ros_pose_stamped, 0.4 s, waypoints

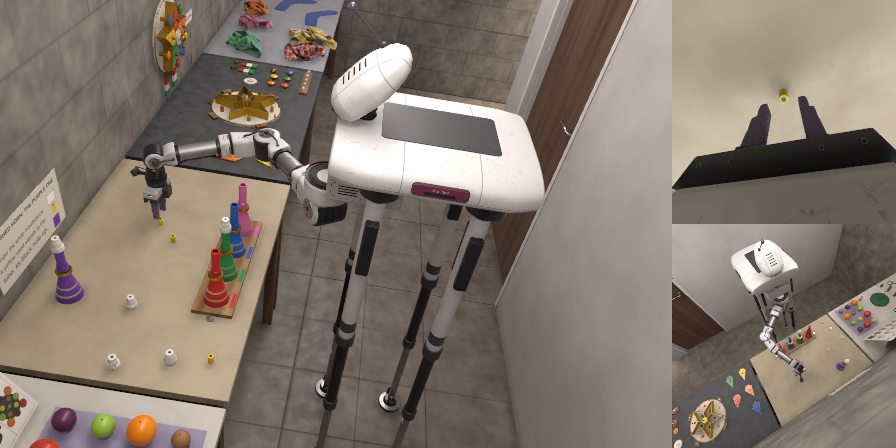R 806 -183 61, 0 0 -100, -8 -100 0, 40. Base. Camera 197 1242 1301, 0 -77 -63, -99 -10 12
pose: {position: {x: 0.8059, y: -0.1831, z: 0.0608}, orientation: {x: -0.999, y: 0.039, z: 0.000, w: 0.001}}
gripper: {position: 0.0398}
base: {forward: 0.0000, left: 0.0000, turn_left: 0.000}

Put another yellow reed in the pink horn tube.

pose: {position: {x: 0.8058, y: -0.1834, z: 0.0396}, orientation: {x: -0.999, y: 0.039, z: 0.000, w: 0.001}}
base: {forward: 0.0000, left: -0.0002, turn_left: 0.000}
